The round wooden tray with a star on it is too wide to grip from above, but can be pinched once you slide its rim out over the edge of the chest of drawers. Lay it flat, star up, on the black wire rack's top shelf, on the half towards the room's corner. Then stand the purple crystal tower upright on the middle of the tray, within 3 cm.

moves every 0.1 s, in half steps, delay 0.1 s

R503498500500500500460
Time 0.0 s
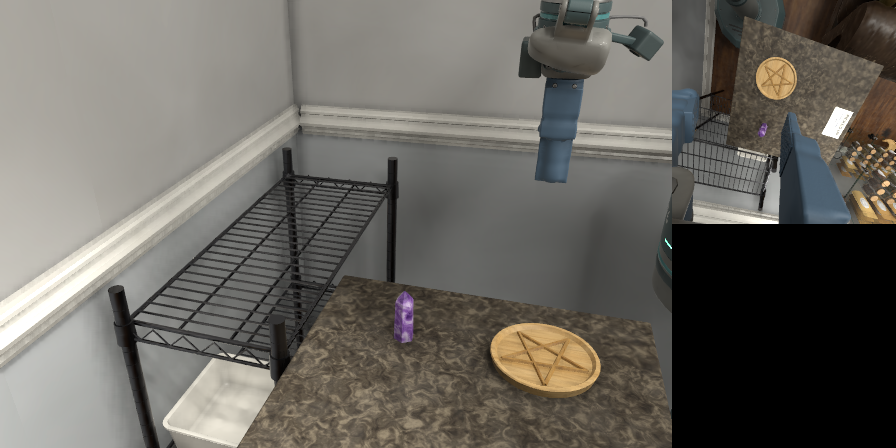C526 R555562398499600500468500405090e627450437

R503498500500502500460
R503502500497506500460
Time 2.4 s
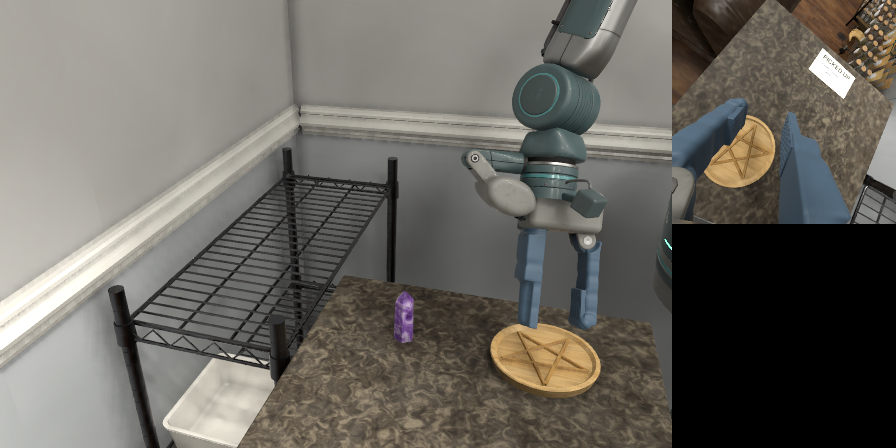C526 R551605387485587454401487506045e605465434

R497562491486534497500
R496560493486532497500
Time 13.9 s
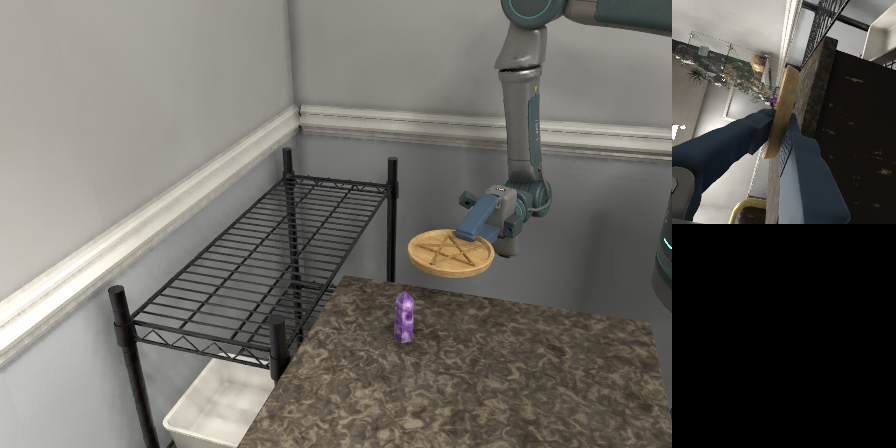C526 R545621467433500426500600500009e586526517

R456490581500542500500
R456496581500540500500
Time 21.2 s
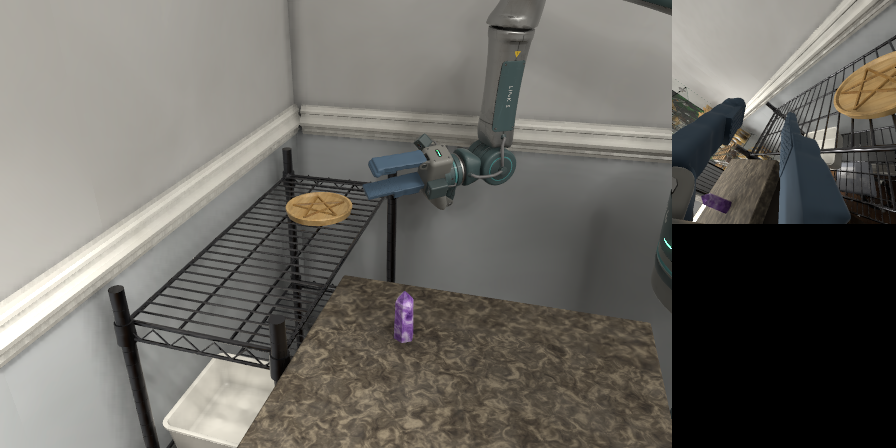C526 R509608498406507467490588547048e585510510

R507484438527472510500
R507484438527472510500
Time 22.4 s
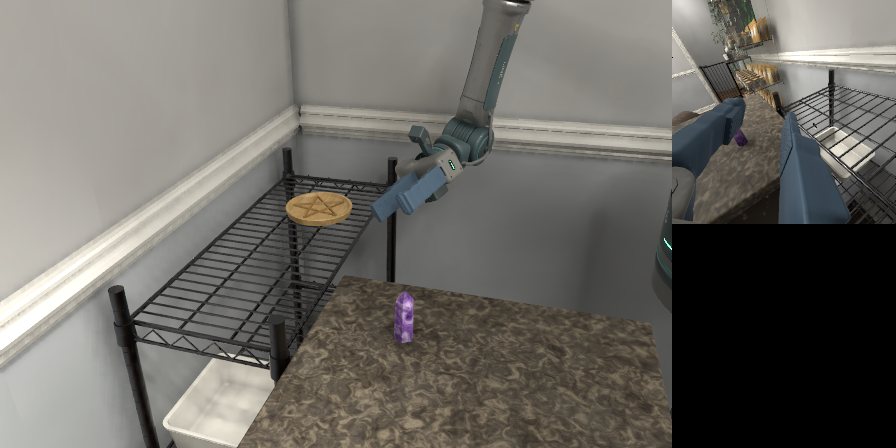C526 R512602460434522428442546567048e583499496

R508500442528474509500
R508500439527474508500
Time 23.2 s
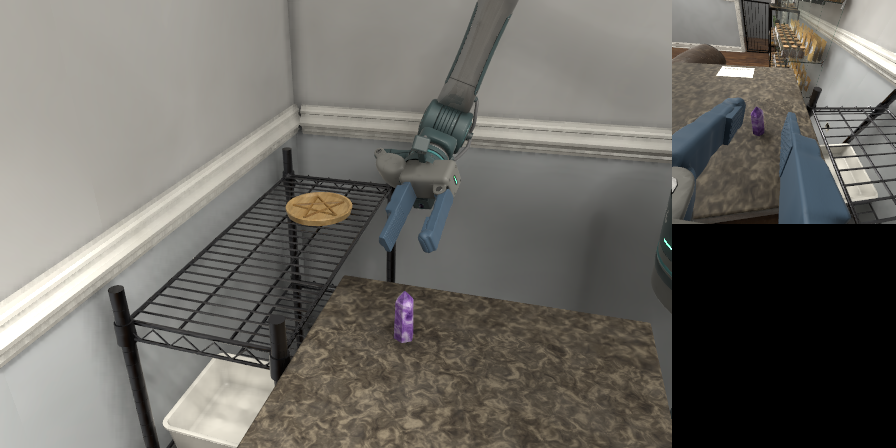C526 R514604437458545421415513552048e582490480

R508508448524474508500
R508506453522478509500
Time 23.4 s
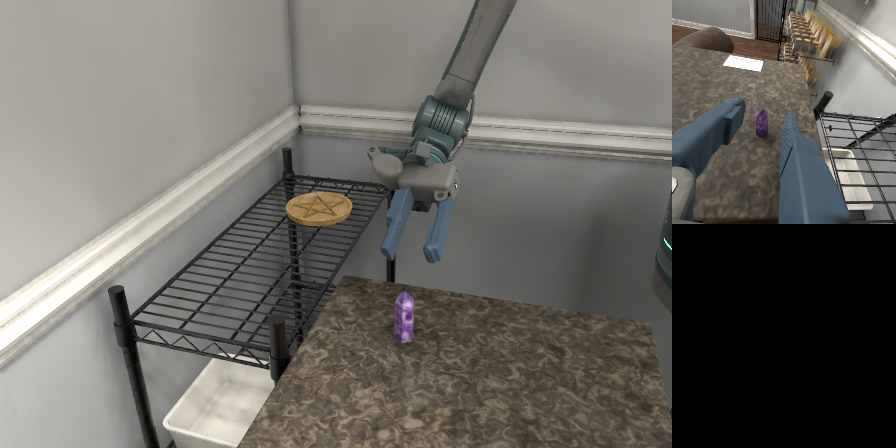C526 R515605431464551422411506545048e582489475

R505504465517484506500
R505500479511490503500
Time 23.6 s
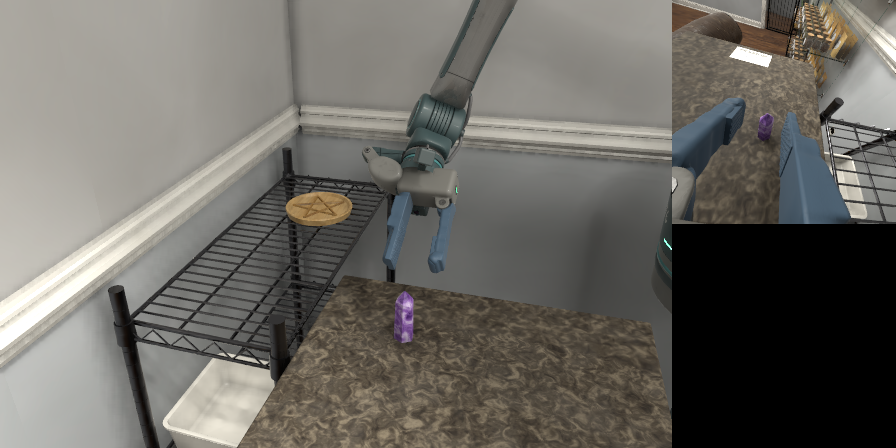C526 R515606427468555423408502539048e582487471

R504500490506494500500
R504498496501496501500
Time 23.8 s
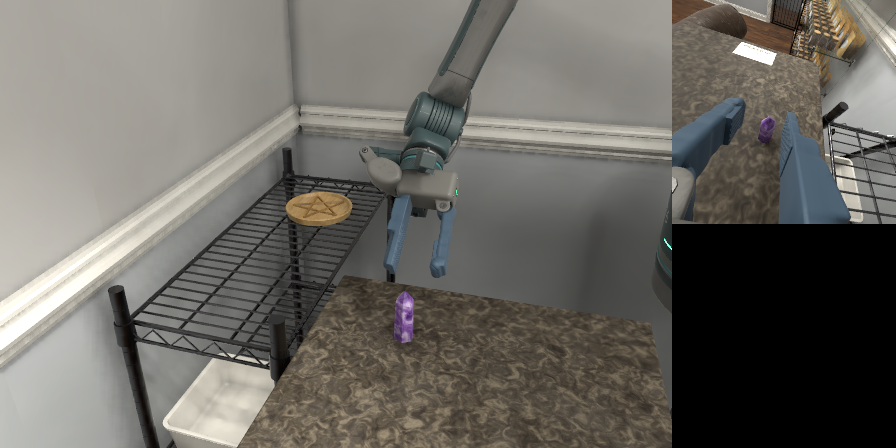C526 R515606424470558424406498535048e583487469

hold
hold
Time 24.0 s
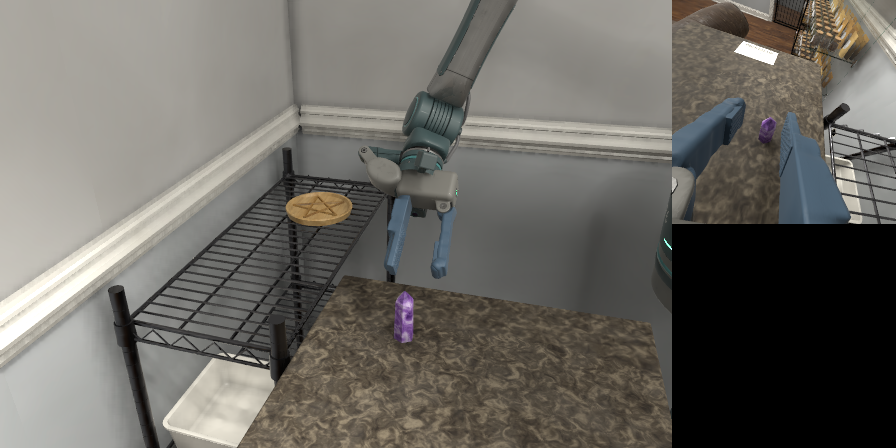C526 R515606424471559424406498534048e583487468

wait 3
R503496503
R504496504
hold
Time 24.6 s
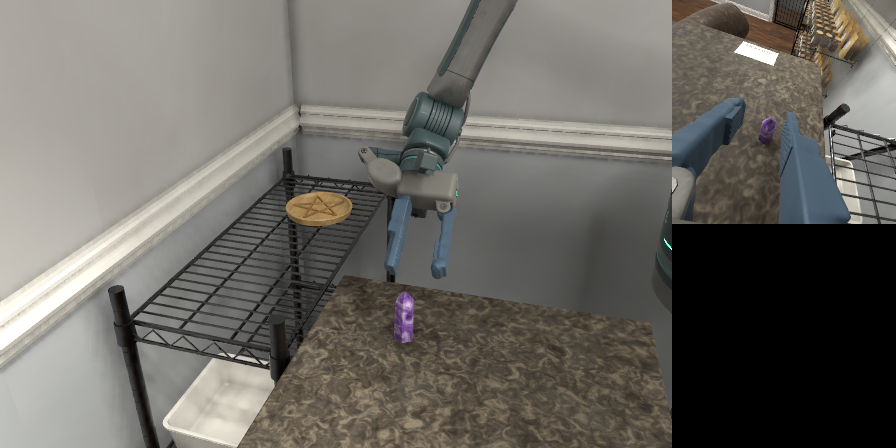C526 R515606424471558424406498534048e582487468

hold
hold
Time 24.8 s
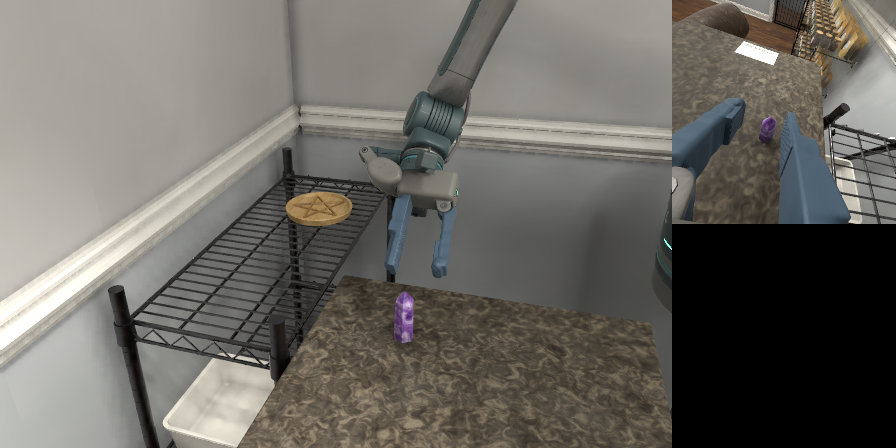C526 R516606424471558424406498534048e583487469

R501506499
R500516497501498501500
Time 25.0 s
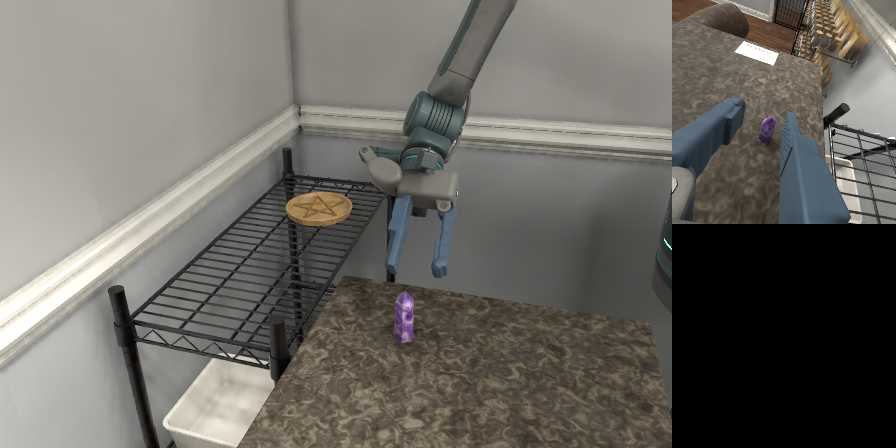C526 R516606424471558424406498534048e583487469

R497532494
R496540490500496500500
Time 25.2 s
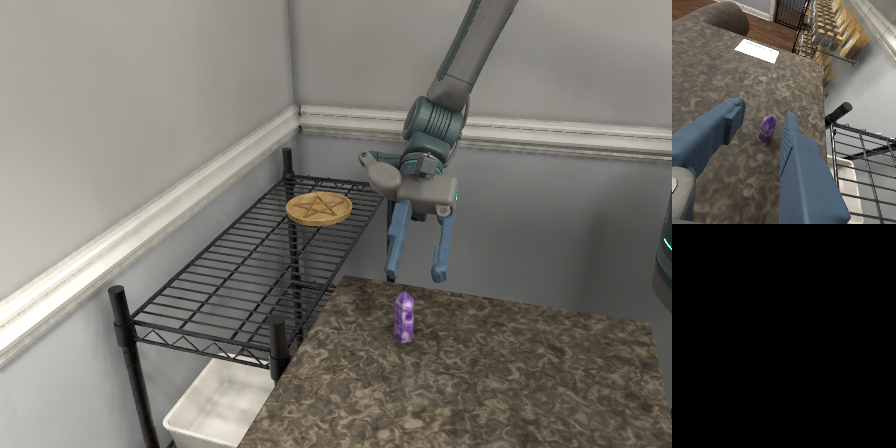C526 R515609424472559424406497533048e582488468

R499548484
R500546483
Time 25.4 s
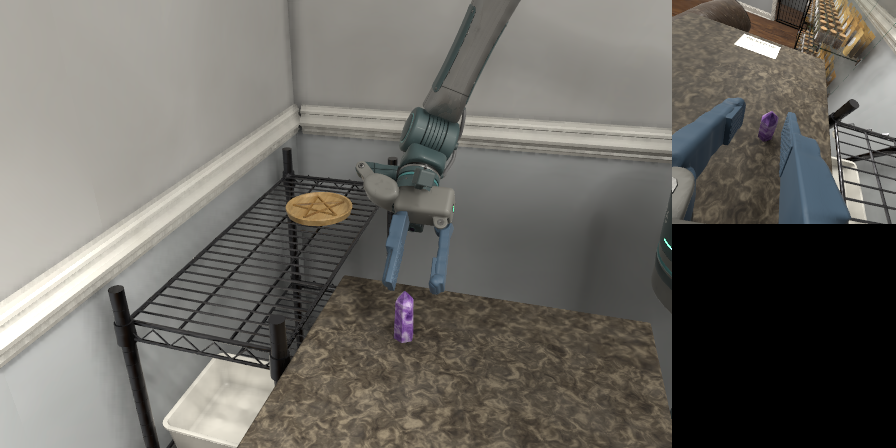C526 R515614423473559424405498532048e580492468

R502540484
R503530489
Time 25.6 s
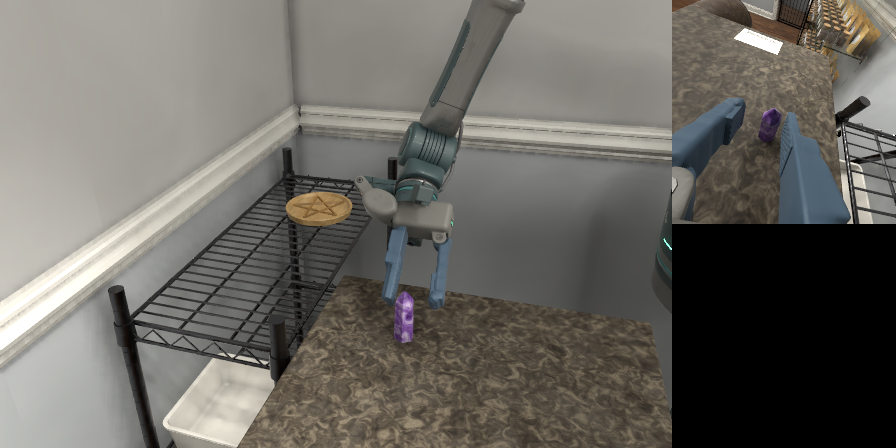C526 R515617421473559424405498532048e577496467

R504518493
R504508496
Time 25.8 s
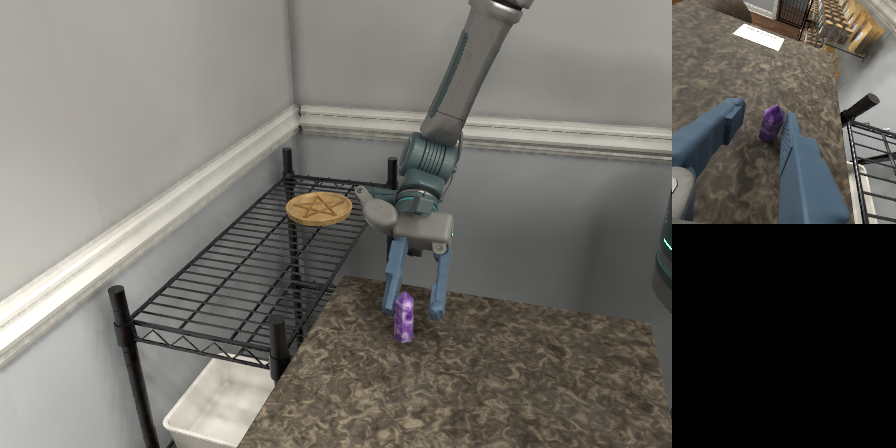C526 R515622419473559424405498532048e576499466

hold
hold
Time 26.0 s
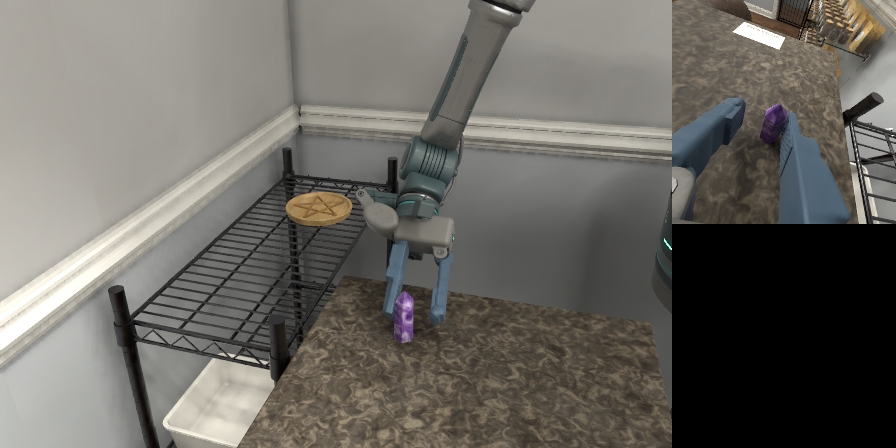C526 R515623419473559424405498532048e576500466

R503496500500500500460
R503496500500500500460
R503496500500500500460
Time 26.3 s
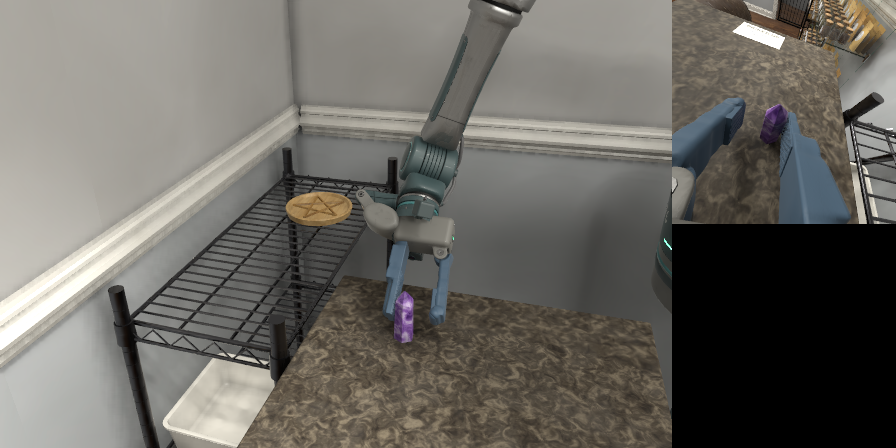C526 R515622419473559424405498532048e576500466

hold
R503498503500500500471
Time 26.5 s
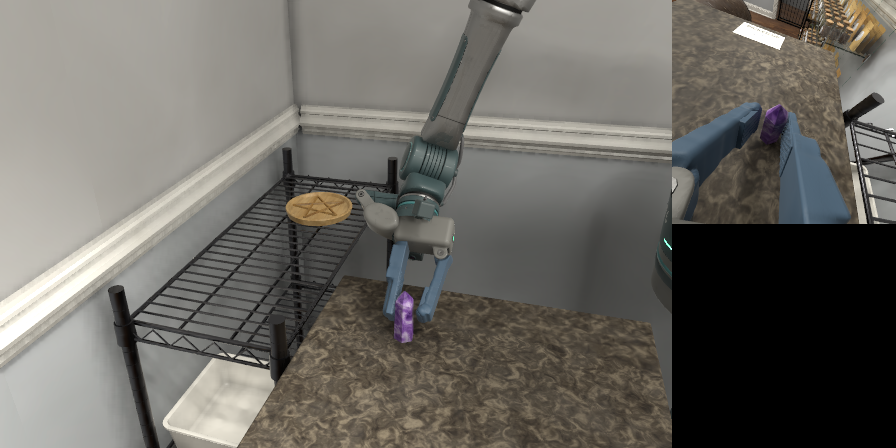C526 R515622419473559424405498532023e576500466

hold
hold
R503498500
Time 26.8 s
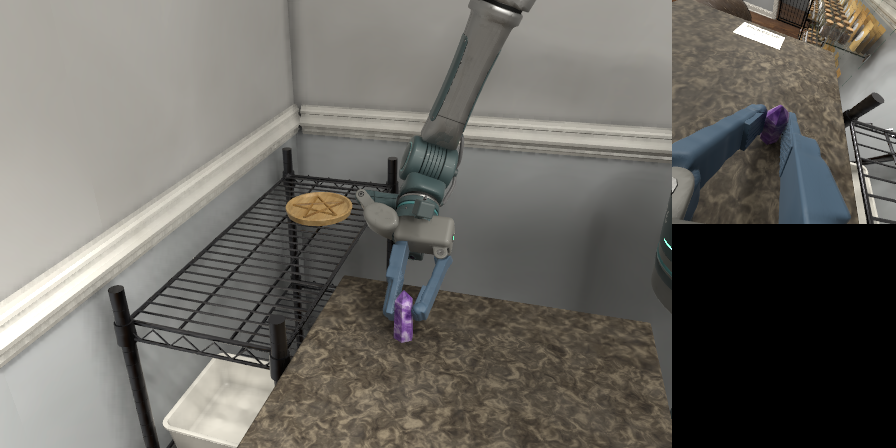C526 R515622419473559424405498532022e576500466

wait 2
R503490503
R501478507
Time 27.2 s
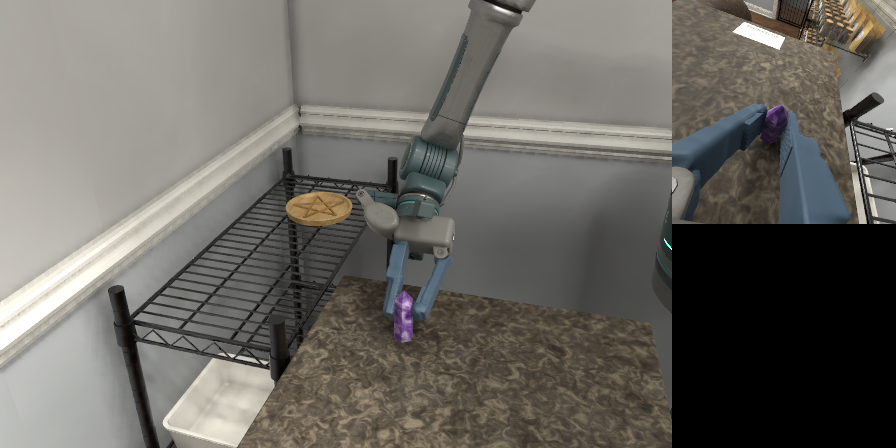C526 R515622419473559424405498532022e576500466

R497460514500502500500
R494448525500504500500
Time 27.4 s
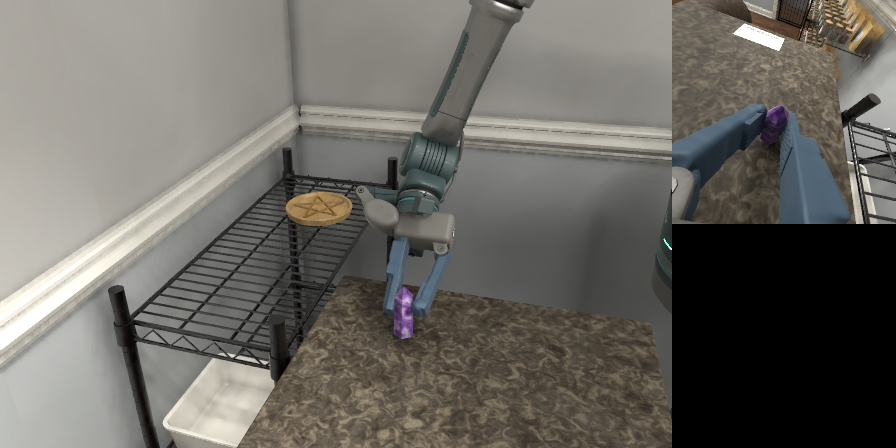C526 R515620420473559424405498532022e576499466

R488448548500508500500
R482452570500514500500
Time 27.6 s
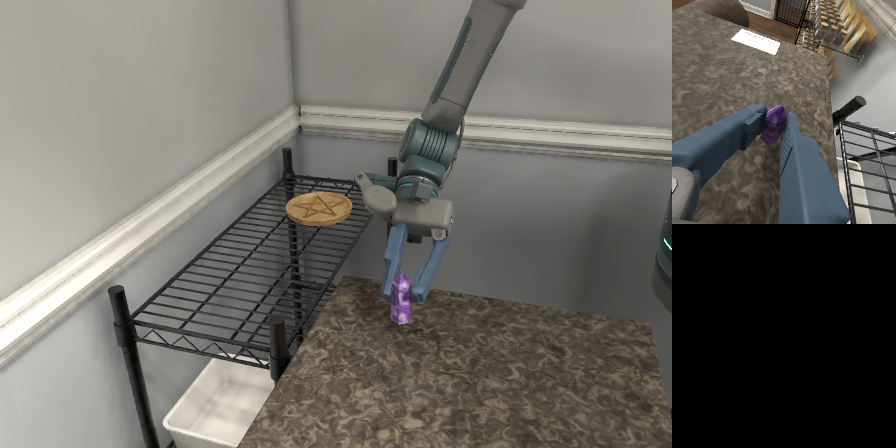C526 R514615423471559424406498534022e578495467

R473462590499518501500
R468470603499522501500
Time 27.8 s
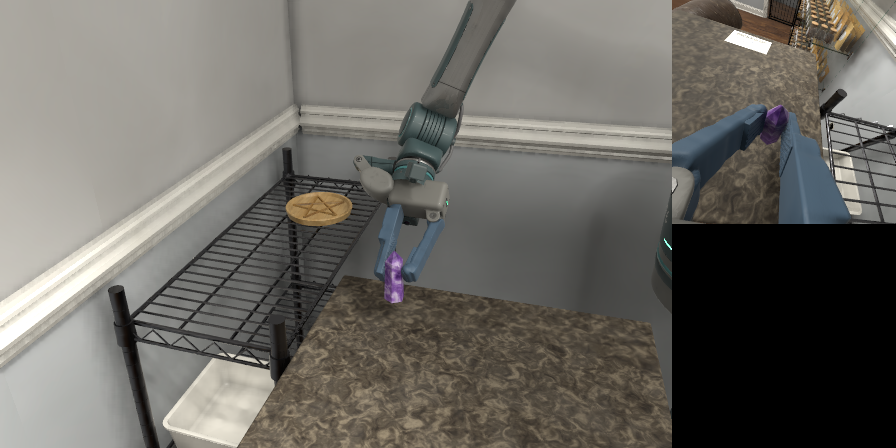C526 R511611430467559426408498539022e580491471

R467476610500524500500
R468476611500524500500
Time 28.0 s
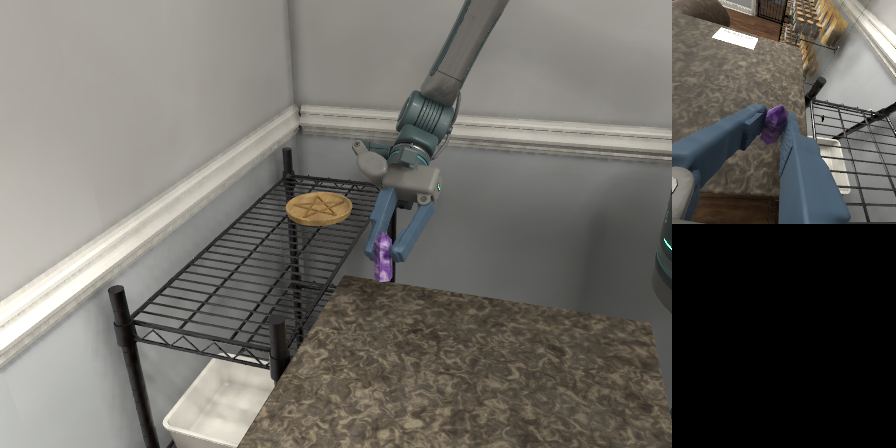C526 R508608441462558428411498546022e582490476

R467478610501524501500
R465482611501524501500
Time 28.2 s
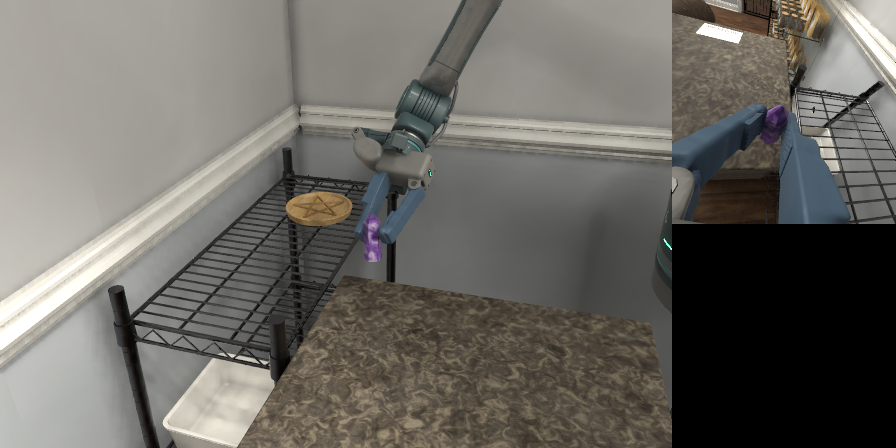C526 R505606452456558432415498553022e583489482

R465488611500524500500
R468496611500522500500
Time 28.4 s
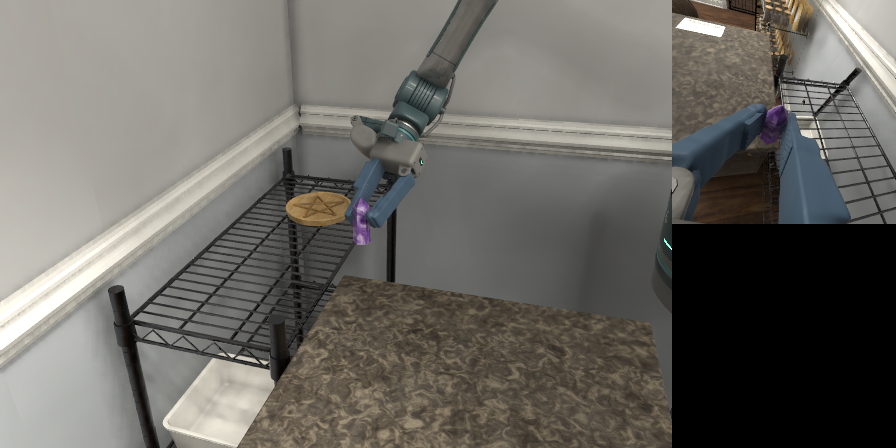C526 R502605461452558435419498558022e585489487

R468500611500522500500
R467502613500522500500
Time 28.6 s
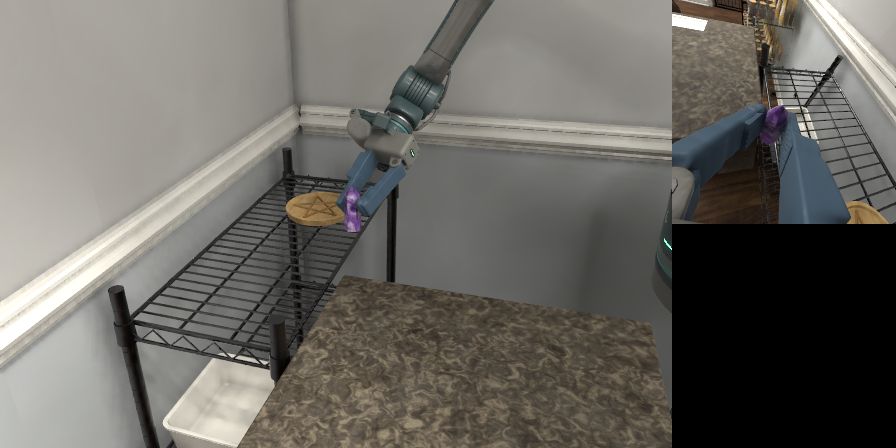C526 R497605475446558440425498566022e586490492

R467504613500522500500
R467504610501522501500
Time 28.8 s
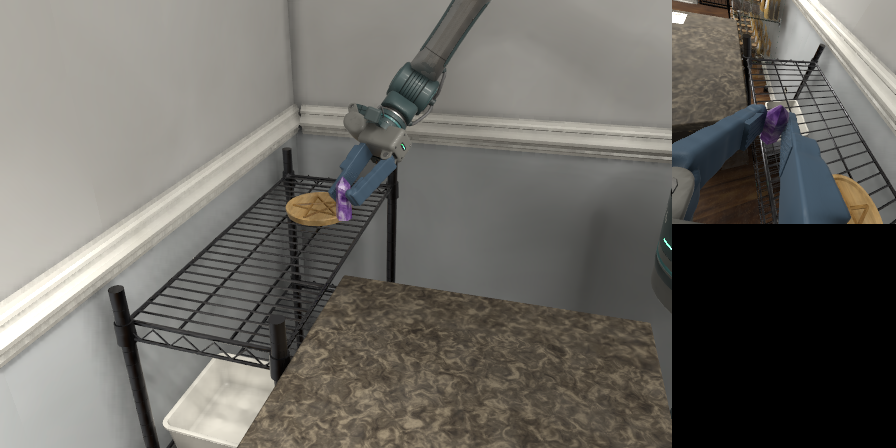C526 R494605487442558443430499571022e586493497

R467504610501522501500
R468504608501522501500
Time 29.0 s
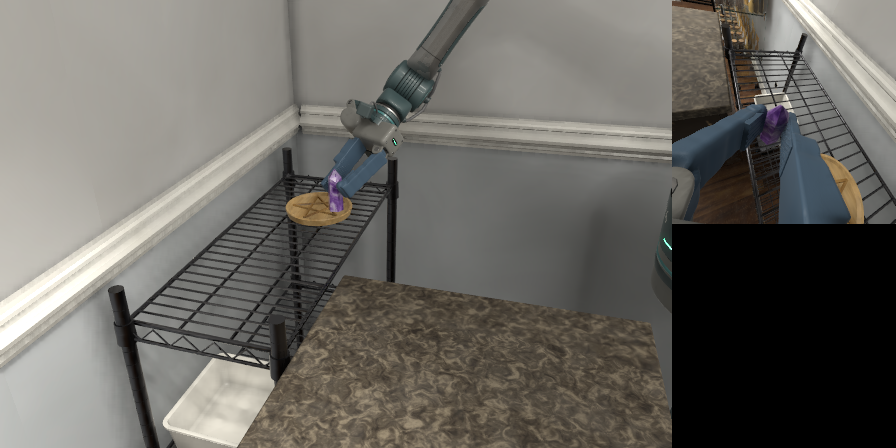C526 R490606498438558448435499576022e587496502

R470508604500520500500
R473512596500516500500
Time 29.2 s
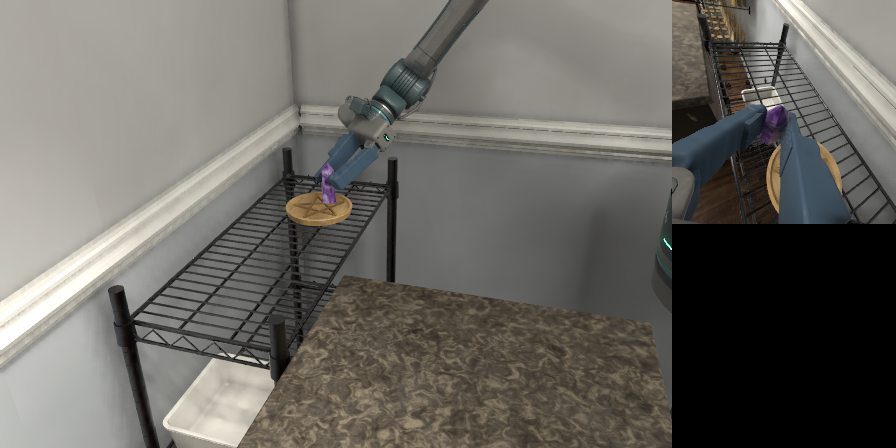C526 R487607509434558453441499581022e587500506

R477520580500512500500
R483524563501510501500
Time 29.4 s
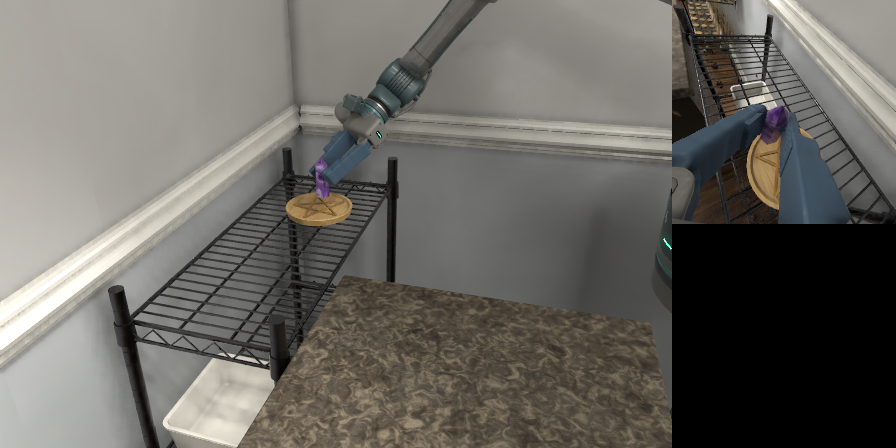C526 R484609519432558456445499583022e587504510

R489526538
R494524523501504501500
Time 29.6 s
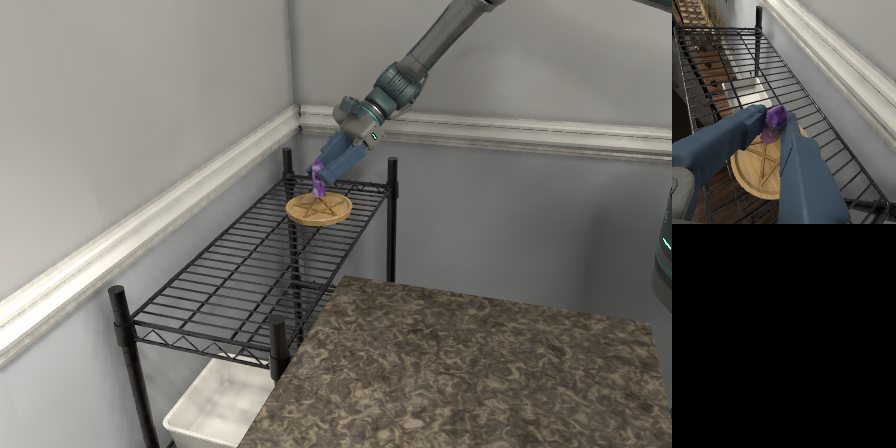C526 R483611524431558457447499585022e587509513

R497518508
R501512501
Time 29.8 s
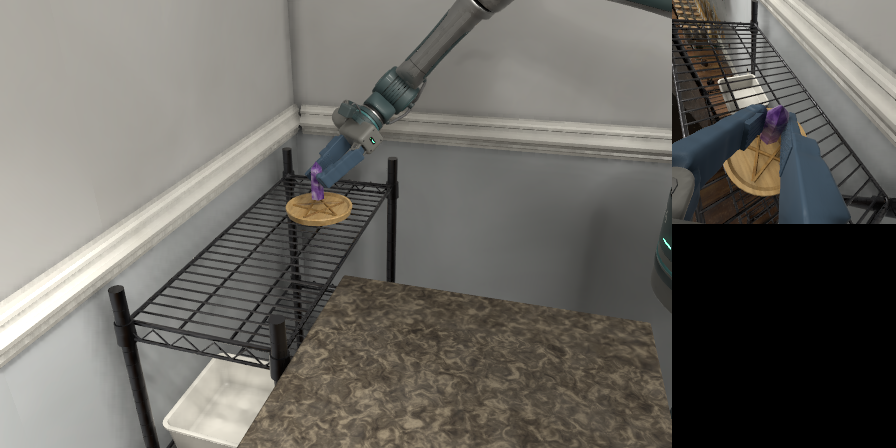C526 R482614527430558458448498585022e587513514

R501504499
hold
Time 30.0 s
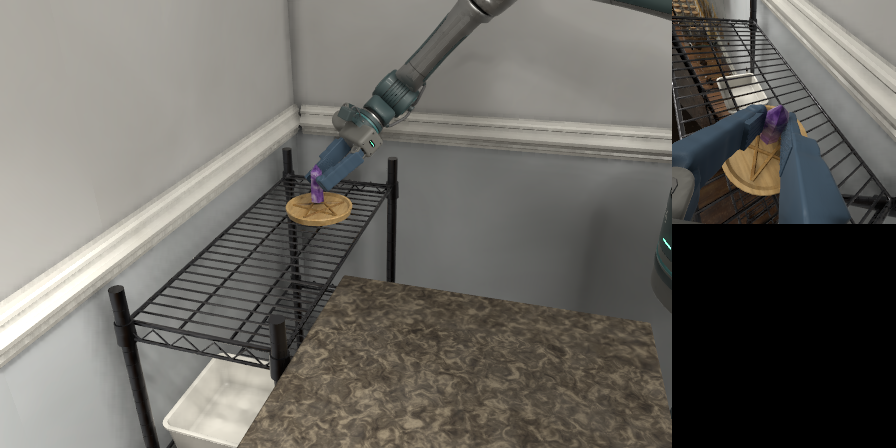C526 R482616527430558459448498585022e587514515

hold
hold
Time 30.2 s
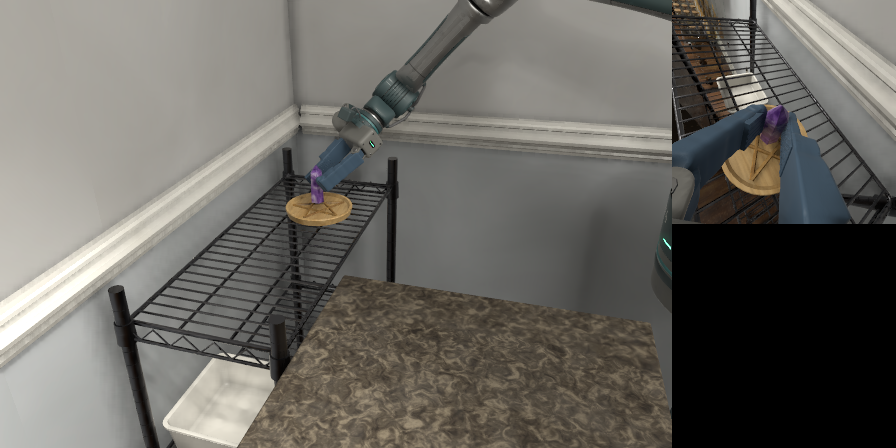C526 R482616528430558459448498585022e587515515

hold
hold
R501498496
R502498493
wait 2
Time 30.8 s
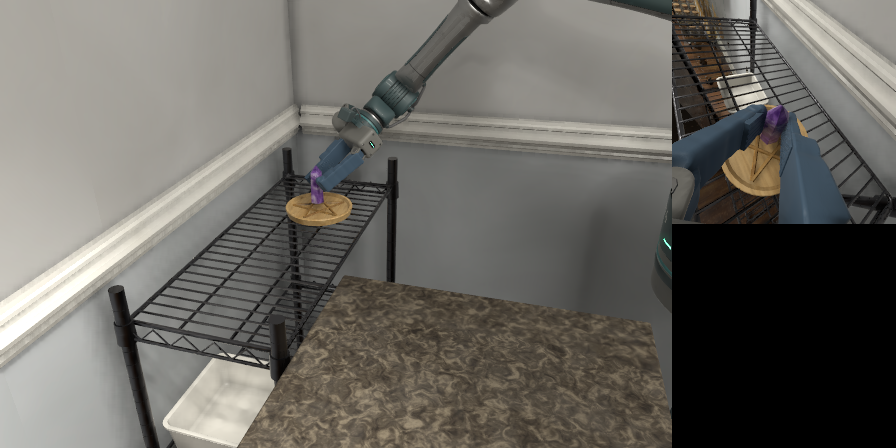C526 R482616527430558459448498585022e587515514

hold
R503498500
R503502503
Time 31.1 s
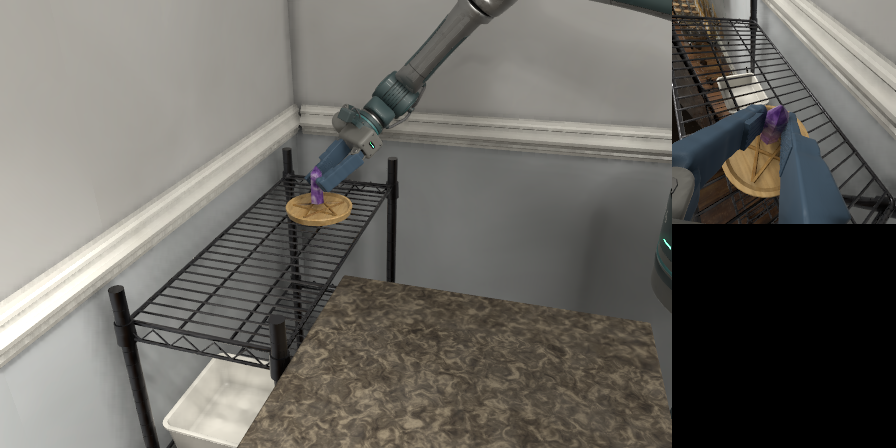C526 R482616527430558459448498585022e587515514

R504508504
R504512504
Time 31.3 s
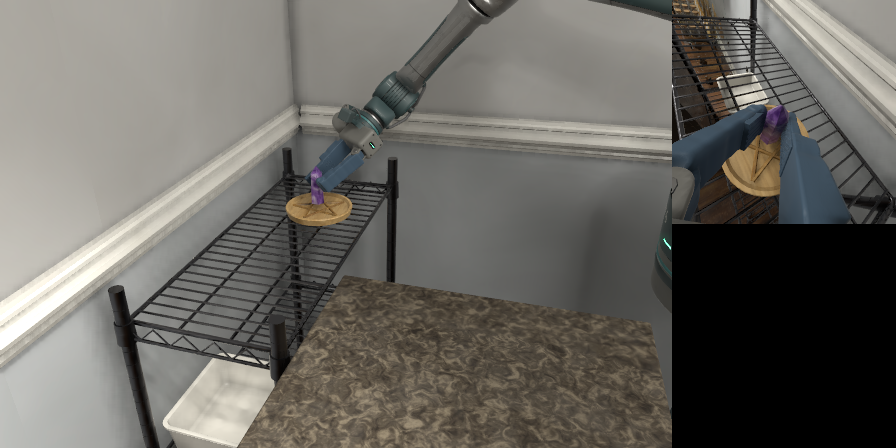C526 R482616527430558459448498585022e587515515

R504512501
R503508500
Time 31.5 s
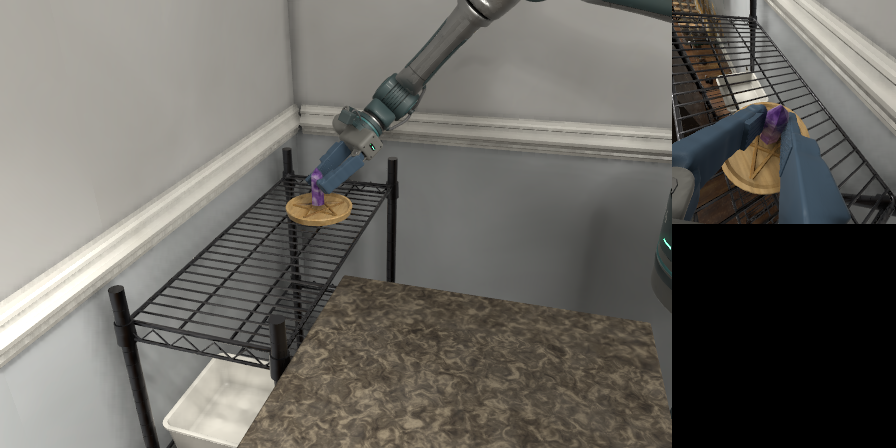C526 R482617528430558459448498585022e587516515

R503504497
R503502497
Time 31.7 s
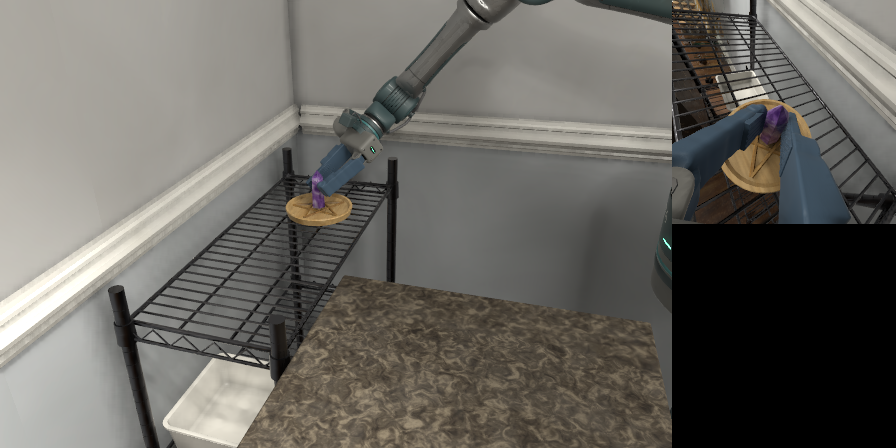C526 R482619528430558458448498585022e586517515

hold
hold
